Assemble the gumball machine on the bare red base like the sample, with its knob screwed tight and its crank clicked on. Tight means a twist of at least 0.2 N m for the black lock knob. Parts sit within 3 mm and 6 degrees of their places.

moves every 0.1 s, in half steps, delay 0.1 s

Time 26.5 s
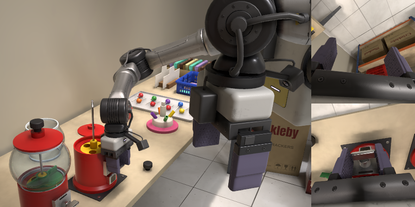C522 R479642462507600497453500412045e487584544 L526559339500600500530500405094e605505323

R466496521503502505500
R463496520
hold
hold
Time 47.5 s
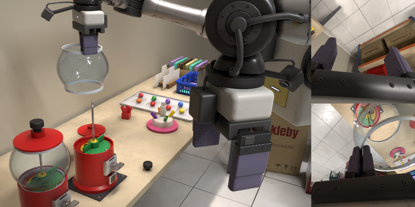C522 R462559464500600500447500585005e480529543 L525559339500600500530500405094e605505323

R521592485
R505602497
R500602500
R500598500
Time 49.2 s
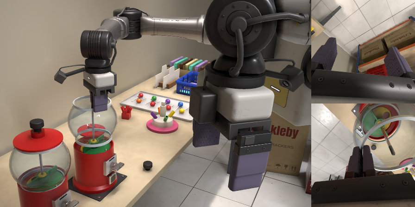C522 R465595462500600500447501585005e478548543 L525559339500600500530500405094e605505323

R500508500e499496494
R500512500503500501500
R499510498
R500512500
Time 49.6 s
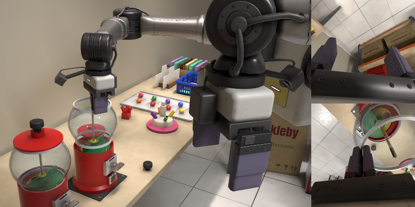C522 R465597462500600501447500585005e478548542 L525559339500600500530500405094e605505323

R500510500
R499510503
R498510501
R500510500
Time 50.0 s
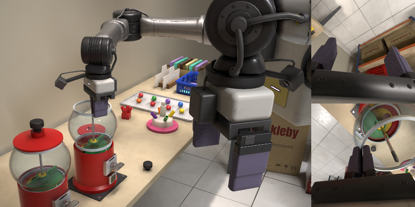C522 R465600462500600501447499585005e478549543 L525559339500600500530500405094e605505323

R500510500
R500510500
R500510500
R500510500
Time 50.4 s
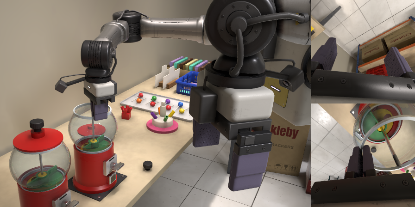C522 R465602462500600501447500585005e478550542 L525559339500600500530500405094e605505323

R500508500
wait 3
R500500500500500500517
hold
hold
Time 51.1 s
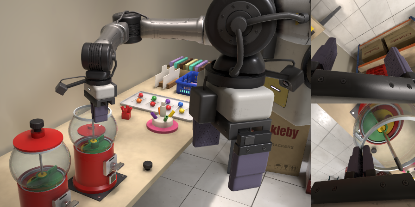C522 R465603462500600500447500585005e478551542 L525559339500600500530500405094e605505323

hold
hold
hold
R500490500
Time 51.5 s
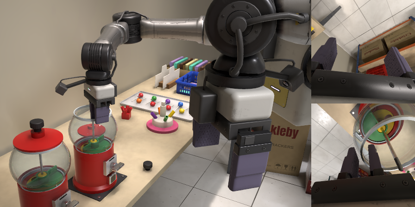C522 R465603462500600501447500585022e478551542 L525559339500600500530500405094e605505323

R500470500
R498450504500498500500
R496440512500494500500
R490446537500484500534
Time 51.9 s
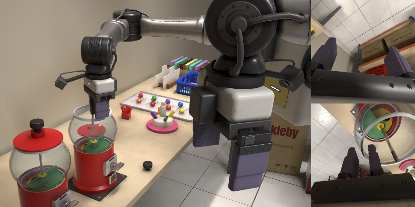C522 R465596463500600501446500584022e478547544 L525559339500600500530500405094e605505323

R482460570500470500500
R474478598500458500500
R472490611500454500500
R472504614500454500500e544500595
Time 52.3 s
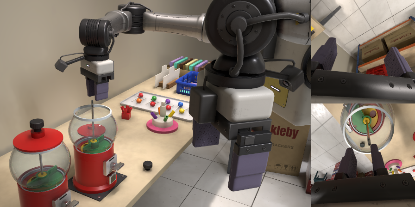C522 R461589478500600500429500570039e484544559 L525559339500600500530500405094e605505323

R471522612500458500500e547506588
R472540607500464500500e545514576
R475558600500470500500e543520565
R476568595500474500500
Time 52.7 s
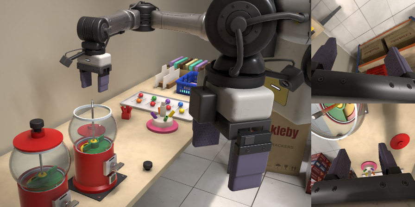C522 R455594501500600500412500548056e494547575 L525559339500600500530500405094e605505323

R477574592501478502500
R478576589501480502500
R478578589502480499500
R476578587500480500500
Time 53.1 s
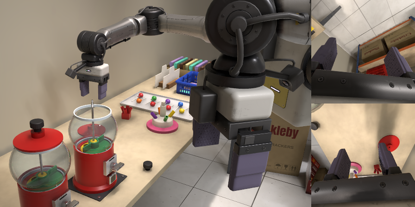C522 R451609520499600500406500533056e502552584 L525559339500600500530500405094e605505323

R475576588500478500500
R478576589500478500500
R478576589500480500500
R478578589501480502500
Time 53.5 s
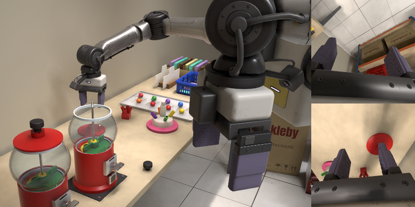C522 R446625538500600500402500518056e507556588 L525559339500600500530500405094e605505323

R478576589501478502500
R477572585500480500500e502512499
R478568579500482500500e496516493
R482556565501484502500
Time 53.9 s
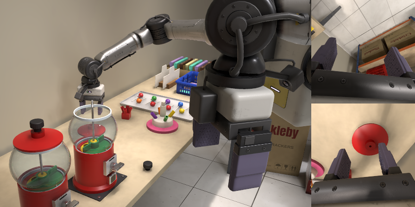C522 R442641556500600500400500504056e507560588 L525559339500600500530500405094e605505323

R489542547501488502500
R494524525500494500500
R497510511
R498500501500498500500
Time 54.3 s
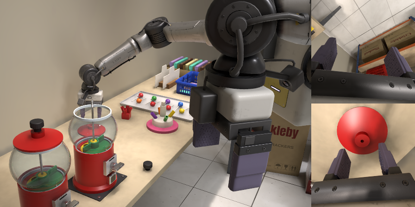C522 R439649565500600500400500497056e507563588 L525559339500600500530500405094e605505323

R500498500
hold
R500510496
R500526488
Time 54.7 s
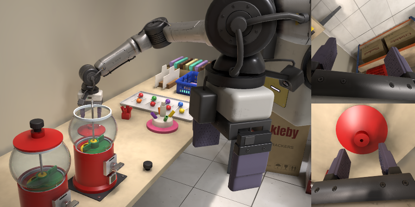C522 R439648565500600500400500496056e507563587 L525559339500600500530500405094e605505323

R502540485
R503542486
R502536492500502500469
R501524497
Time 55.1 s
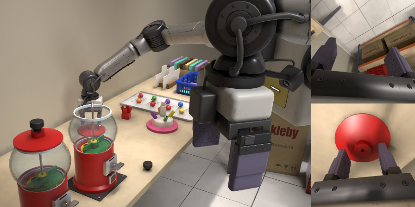C522 R440656562500600500400500496056e505567584 L525559339500600500530500405094e605505323

R500514500
hold
hold
hold
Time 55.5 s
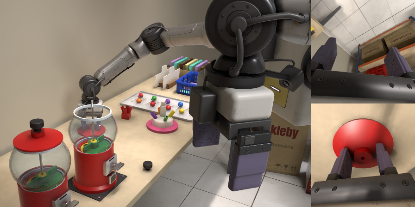C522 R440659562500600500400500497039e504568584 L525559339500600500530500405094e605505323

hold
hold
hold
R500480500
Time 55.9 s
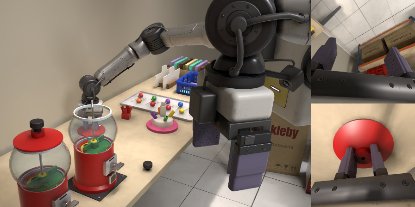C522 R440659562500600500400500497029e504568584 L525559339500600500530500405094e605505323

R502456499
R501430490
R502416477
R508410453
